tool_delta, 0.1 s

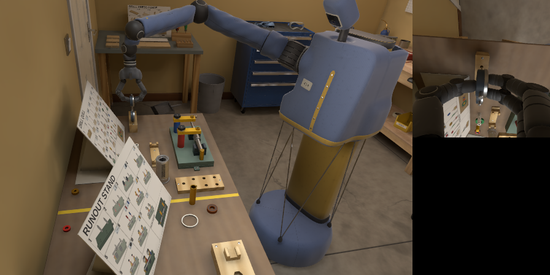R -325 722 1438, 5 98 -20, 97 0 23, 16, tips 0 -19 158, 15 19 160, -15 19 160. Base. Camera 845, 4 53 84, 100 -8 0

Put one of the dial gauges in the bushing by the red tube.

R490504471500500500485t500505497i500496498m500495497 B500500500
